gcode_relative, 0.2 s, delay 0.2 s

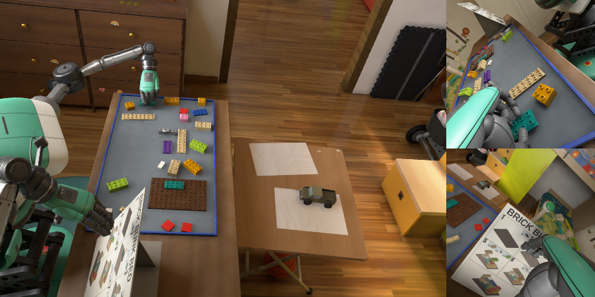R 423 -206 1032, 0 0 -100, 100 0 0, 96, tips 15 -12 123, 21 106 124, 4 106 125, -13 107 122, -28 104 102. L 477 534 798, 0 -1 -100, -6 100 -1, 10, tips 17 -28 107, 18 -63 109, 7 -43 68, -10 -40 60, -21 -40 54. Base. Camera 648 -717 1821, 10 70 -71, 99 -3 11

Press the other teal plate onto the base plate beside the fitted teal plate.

T2 G91 G1 X0.0 Y0.0 Z0.0 A0.0 B0.0 C0.0 S0.0
T2 M100 (middle) 0.0 -1.0 -1.5
T2 M100 (ring) -0.9 -0.7 -1.4
T2 M100 (little) -0.4 -1.3 -2.4
